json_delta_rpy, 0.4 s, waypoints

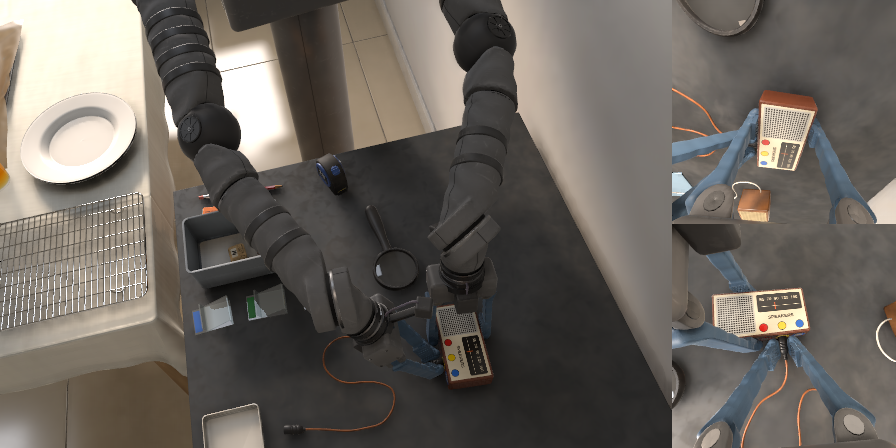R 761 -16 24, 26 51 -82, 96 -19 19, 12. L 724 50 23, 17 -4 -98, 19 98 0, 71. Camera 1077 -173 1007, -54 8 -84, 30 95 -10

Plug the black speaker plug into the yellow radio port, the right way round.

{"right": {"position": {"x": -0.3, "y": 2.3, "z": 0.0}, "rotation": {"roll": 0.0, "pitch": -0.1, "yaw": 0.4}, "grip": 0.19}, "left": {"position": {"x": 0.5, "y": 2.0, "z": 0.0}, "rotation": {"roll": 0.1, "pitch": -0.1, "yaw": -0.3}, "grip": 0.74}}
